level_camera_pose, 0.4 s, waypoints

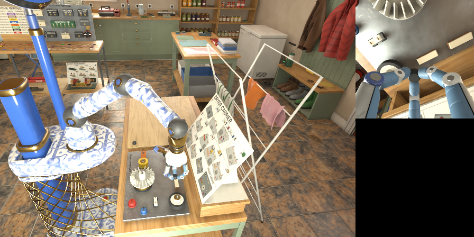R 15 724 644, -1 100 1, 78 0 63, 16, tips 0 -17 146, 13 7 146, -15 8 146. Base. Camera 837, 2 56 83, 100 -4 0
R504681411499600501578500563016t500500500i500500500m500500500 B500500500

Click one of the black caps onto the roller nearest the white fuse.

R507681393500600500578500562001t500510495i487492492m512493493
